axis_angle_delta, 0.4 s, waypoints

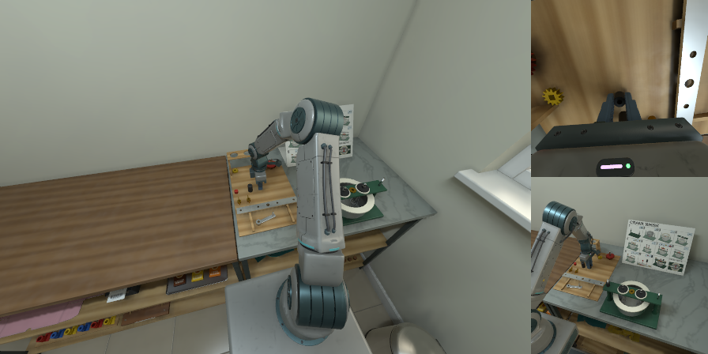R 578 12 30, -1 0 -100, -100 9 1, 19. Base. Head -14 46. Camera 2 130 697, 68 -17 -72, -25 -97 0

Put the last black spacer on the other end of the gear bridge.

position: -1.8 -3.9 4.8; rotation: 0.11 -0.97 -0.21 0.1; gripper: 1.1
base: 0.0 0.0 0.0
